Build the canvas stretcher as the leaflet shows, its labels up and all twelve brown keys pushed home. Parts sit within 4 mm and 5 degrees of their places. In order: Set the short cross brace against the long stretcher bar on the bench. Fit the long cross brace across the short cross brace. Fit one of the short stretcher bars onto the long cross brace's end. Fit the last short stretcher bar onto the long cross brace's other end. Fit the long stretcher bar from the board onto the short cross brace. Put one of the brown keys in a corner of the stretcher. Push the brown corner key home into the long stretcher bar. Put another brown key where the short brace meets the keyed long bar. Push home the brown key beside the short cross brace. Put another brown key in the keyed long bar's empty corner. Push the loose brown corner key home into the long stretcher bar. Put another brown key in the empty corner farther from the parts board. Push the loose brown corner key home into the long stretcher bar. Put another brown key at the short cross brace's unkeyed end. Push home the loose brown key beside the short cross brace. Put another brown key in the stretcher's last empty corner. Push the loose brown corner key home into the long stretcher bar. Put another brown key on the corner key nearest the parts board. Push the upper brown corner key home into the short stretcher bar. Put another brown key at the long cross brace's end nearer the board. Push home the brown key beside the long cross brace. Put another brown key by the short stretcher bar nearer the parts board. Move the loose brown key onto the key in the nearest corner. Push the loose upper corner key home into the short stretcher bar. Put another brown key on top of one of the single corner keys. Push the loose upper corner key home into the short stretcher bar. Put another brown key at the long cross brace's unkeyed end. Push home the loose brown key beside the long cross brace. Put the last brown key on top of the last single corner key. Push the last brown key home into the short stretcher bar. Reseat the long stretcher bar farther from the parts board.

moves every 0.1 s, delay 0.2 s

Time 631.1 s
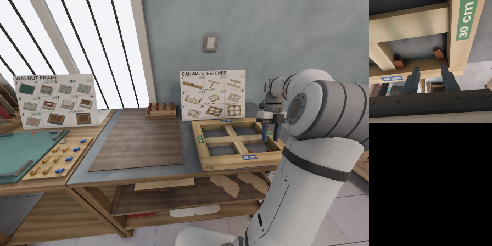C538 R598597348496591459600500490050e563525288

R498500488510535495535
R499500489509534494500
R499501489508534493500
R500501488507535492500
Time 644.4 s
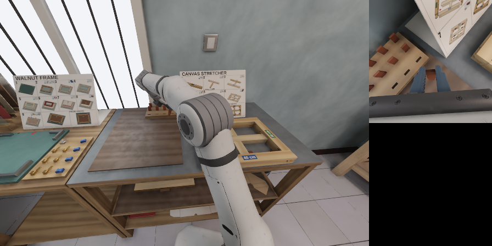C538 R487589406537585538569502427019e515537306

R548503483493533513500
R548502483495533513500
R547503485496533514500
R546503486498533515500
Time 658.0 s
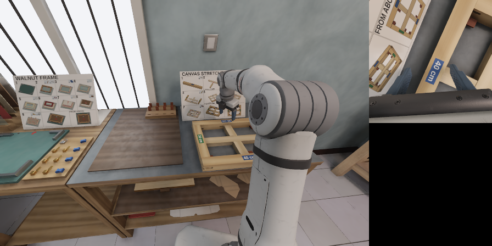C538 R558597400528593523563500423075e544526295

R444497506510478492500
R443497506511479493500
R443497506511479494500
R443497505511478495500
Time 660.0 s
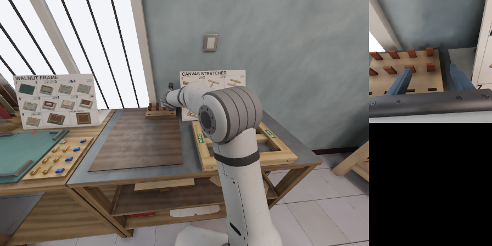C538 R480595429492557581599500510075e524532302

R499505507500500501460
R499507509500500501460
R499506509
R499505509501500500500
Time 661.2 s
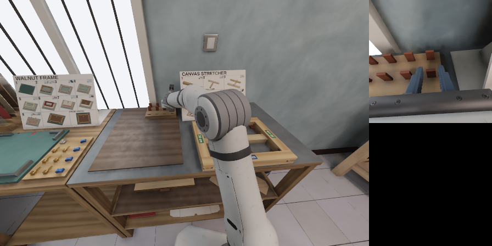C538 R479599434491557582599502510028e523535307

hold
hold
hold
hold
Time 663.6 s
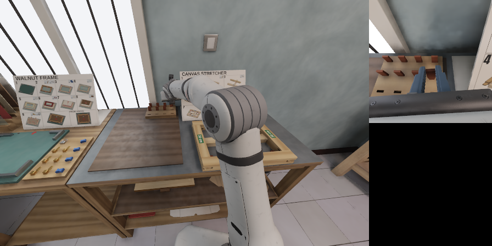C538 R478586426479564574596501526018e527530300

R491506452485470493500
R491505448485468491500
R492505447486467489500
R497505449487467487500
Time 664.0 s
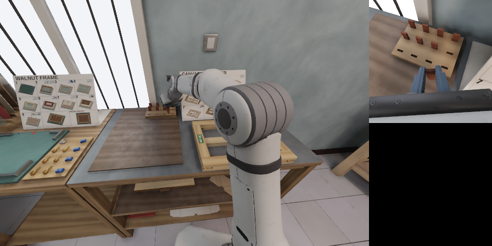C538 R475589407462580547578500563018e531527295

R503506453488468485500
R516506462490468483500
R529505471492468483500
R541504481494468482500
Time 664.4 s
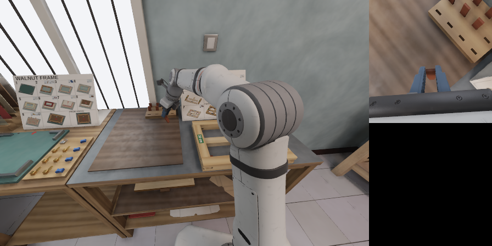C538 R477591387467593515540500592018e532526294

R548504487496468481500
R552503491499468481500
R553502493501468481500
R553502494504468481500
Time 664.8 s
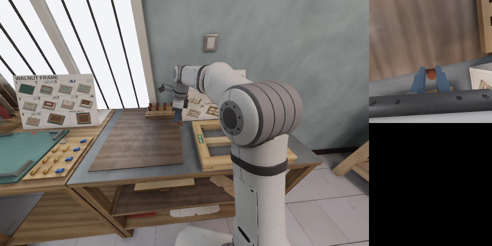C538 R496592381489599499493500600018e533526294

R553503494506468482500
R553501495508468483500
R552501497510468483500
R550501497512468485500
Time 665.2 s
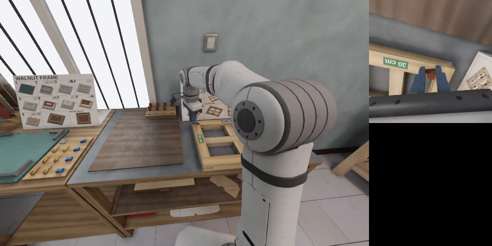C538 R518593379513599509447499585018e538523286

R548500497513468487500
R545499498514470489500
R539499499514473491500
R532502499512478493500
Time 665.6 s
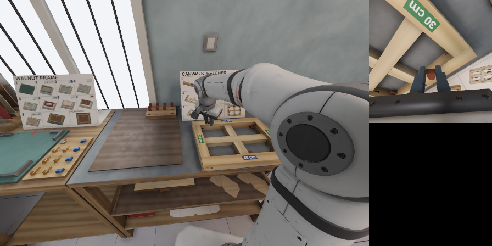C538 R539593378521591536414499552018e544518268

R526506499510482495500
R517516499506488497500
R508527499503494499500
R502530500
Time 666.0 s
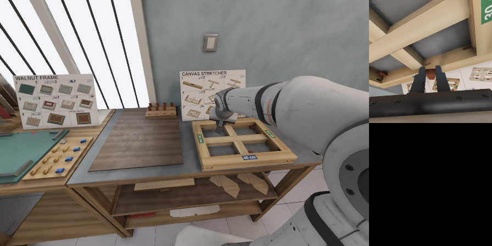C538 R550597378515583554404500526018e546518259

R501526499
R500516499
hold
hold
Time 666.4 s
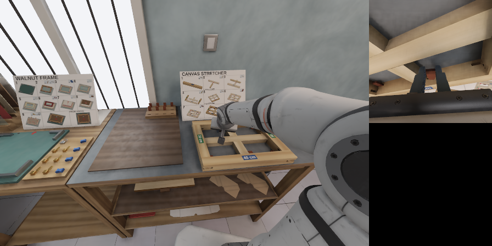C538 R551608377514582555403500525018e546518262

hold
R502501503501500500500
R505502505502500500500
R504502504
R502501503
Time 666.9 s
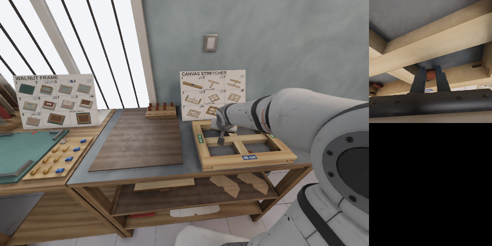C538 R551608378514582556403500525018e546518263

R501500504
R502500504
R502500504
R501499505
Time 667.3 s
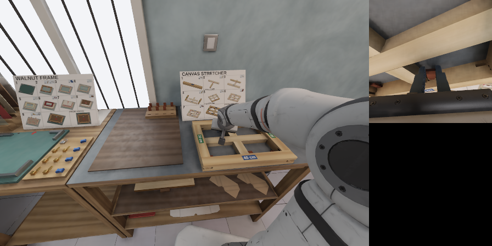C538 R552608380514581556403500525018e546518265

R501499507
R502500506
R501500504
hold
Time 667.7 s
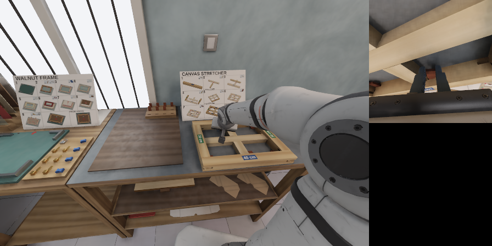C538 R553608382514581556403500525018e547518267

hold
R500500500
R500500500500500501503
hold
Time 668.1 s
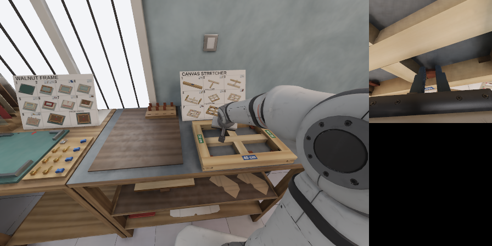C538 R553608383514581556403500525018e547518267

R500500500500500500500
hold
R500499499
R499493495
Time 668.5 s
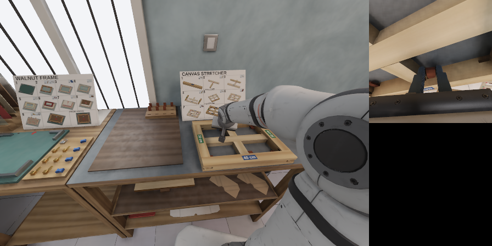C538 R553608383514581556403499525021e547518267

R498486491
R497484489
R498487491
R499493495
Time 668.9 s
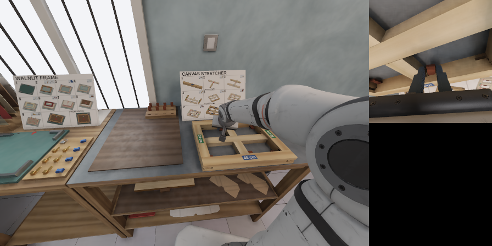C538 R552604380514581557403499525021e547518262

hold
R500500500
hold
R500498499500500500540
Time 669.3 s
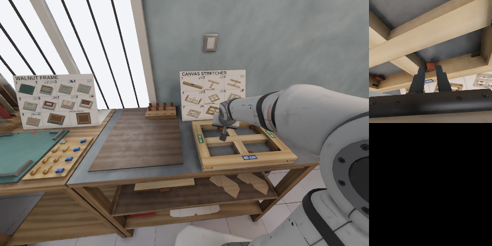C538 R552602378514581556403499525021e547518260

R499489498499501500540
R499482497498503500540
R499486501496509501540
R499496507493515503540
R498502512491520504540
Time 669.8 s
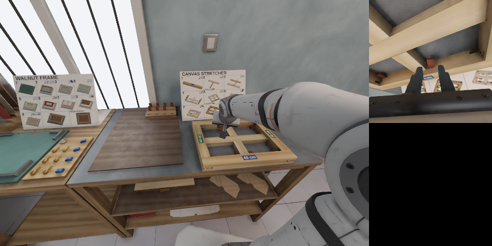C538 R552597378516583554404499528038e547518260

R498502513490524505540
R496501514489527507537
R495501515488528509500
R495502515489529511500
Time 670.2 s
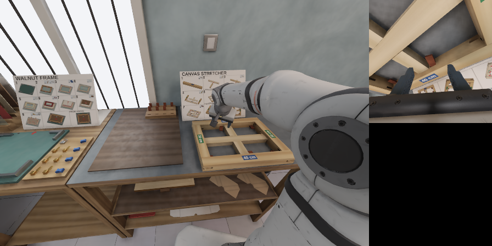C538 R550597383524592532421499562079e545520275

R495502516491530512500
R494501516492529512500
R493501516494527512500
R494500515496524512500
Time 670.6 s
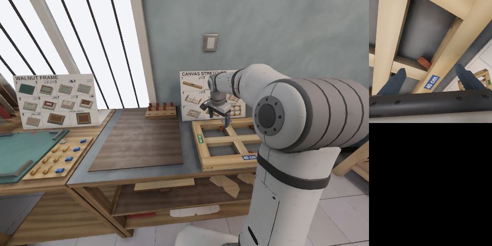C538 R548598390516598508456500590098e545525294

R495501512497520510500
R496510509498515508500
R497518506499510505500
R498522503500505502500
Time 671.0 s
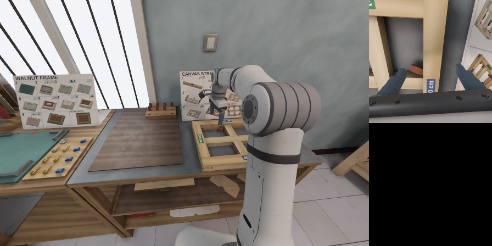C538 R545598395503600500483500599098e546530303

R499521501
R500513499
hold
hold
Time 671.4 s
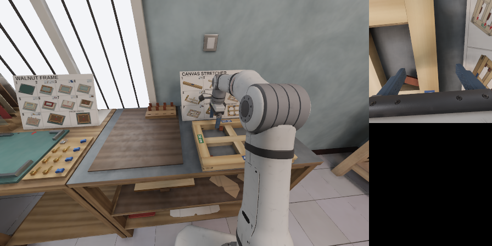C538 R545608396500600500490500599098e546531305

R500500500
R500501500
R500504500
R501507499
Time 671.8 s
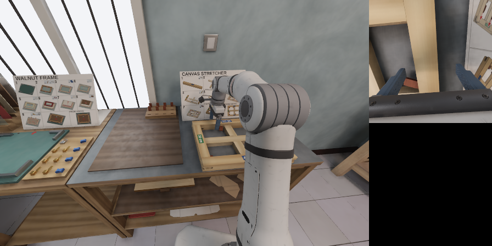C538 R545608396500600500490500599098e547531305

R503506499
R506503500
R507501499
R507500498
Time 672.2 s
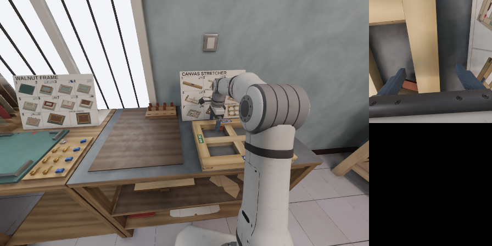C538 R546610396500600500490500599098e547531306

R507500498
R507500499
R504500499
R502500497
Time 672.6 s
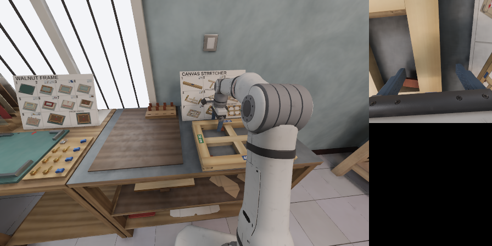C538 R549610396500600500490500599098e548531305

R500500492
R501499489
R504499492
R507500497
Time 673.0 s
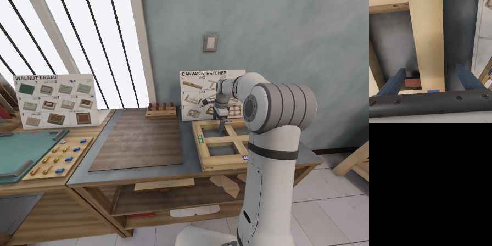C538 R550610393500600500490500599098e548529303

R509500500500500501500
R510499500
hold
R502500500
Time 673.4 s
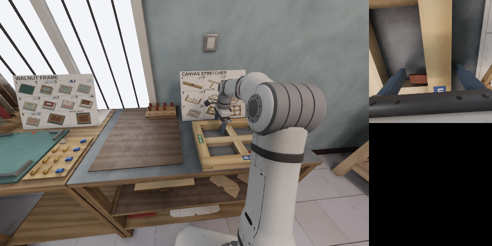C538 R553610392500600500490500599098e550529302

R500500500
hold
R500500500500500500467
R500500500
hold
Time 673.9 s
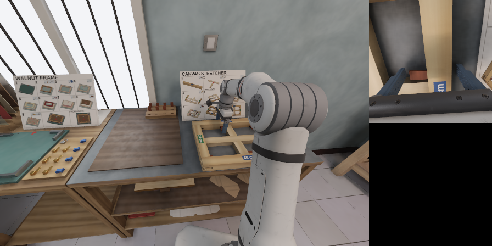C538 R554610392500600500490500599098e550529302

hold
hold
hold
hold
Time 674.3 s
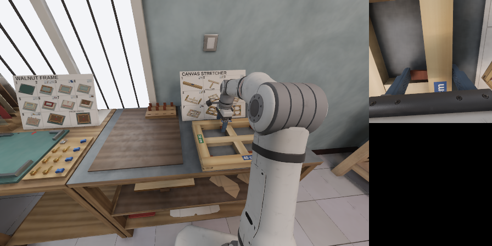C538 R554610392499600500490500599067e550529302

hold
hold
hold
R500500499500500500508
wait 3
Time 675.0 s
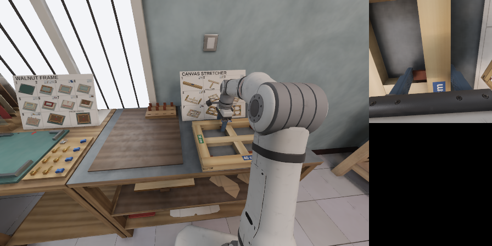C538 R554610392499600500490500600075e550529302

R500492500
R500479500
R495470498500502501500
R485471493500507503500
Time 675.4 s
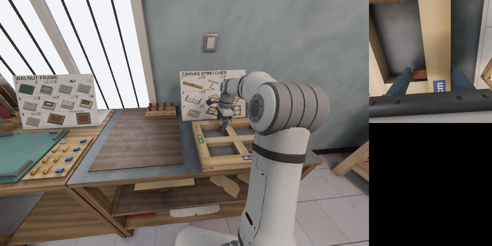C538 R554605392499600500490500600075e550529301

R473478488500512507500
R461488483500517510500
R453495480501520512500
R449496478502522514500
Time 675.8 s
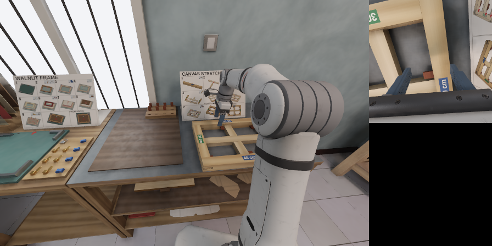C538 R543597387490600501507500600075e548526295

R448496479504523514500
R446496483506524514500
R445495495507525514500
R447495511508526514500
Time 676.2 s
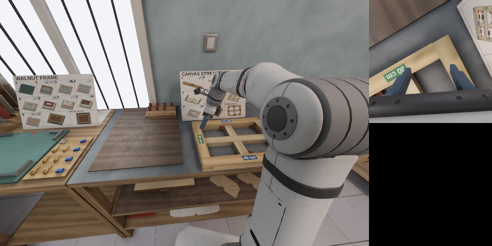C538 R520596378472595514541499591075e545521280

R451497527509526514500
R457496538510525512500
R461496544511524510500
R462496545512523508500
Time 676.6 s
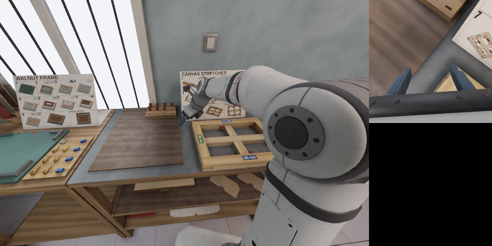C538 R499594387464585538572500569075e541520278

R465496543513522507500
R468496539512520506500
R471496536511518505500
R473497533511516503500
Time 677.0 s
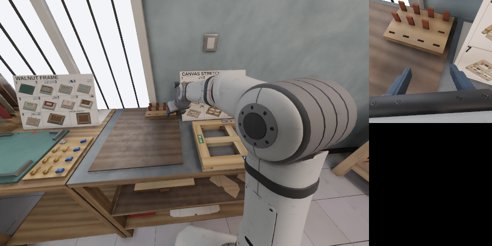C538 R484592405472574562591500542075e534523286

R474497531511516502500
R476497529510515502500
R480499528509513502500
R486504525507510502500
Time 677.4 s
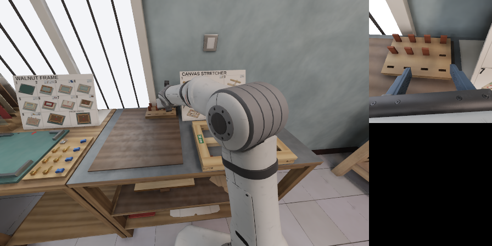C538 R472591418485562577598499519075e525529296

R492512520
R498513514
R500507507
hold
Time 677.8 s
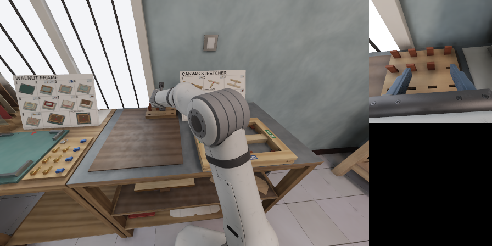C538 R468595427491558581599500510075e519534303

hold
R500503505500501500460
R499507511501501500460
R499509514501500500460
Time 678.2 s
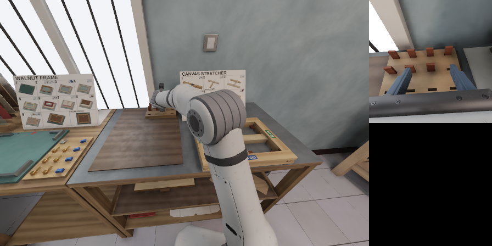C538 R467596429492557582600500510075e518535305

R499507512500500501460
R499504507500500501466
hold
hold
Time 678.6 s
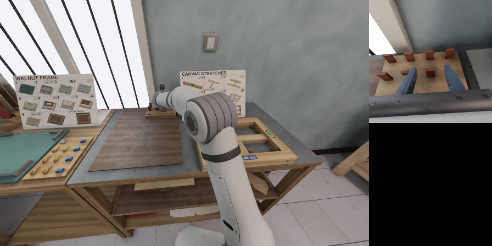C538 R467599433492557582600501510044e517538308

hold
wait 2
R500500500500500500497
R500500500500500500496
hold
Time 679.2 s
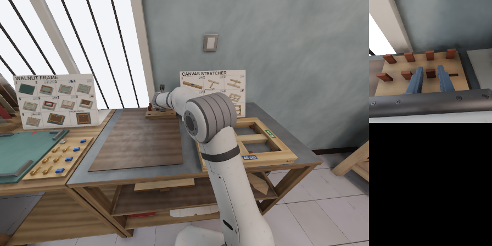C538 R467599433491557582600501510028e517538309

R500499500500500500497
hold
R500500500500500500497
hold
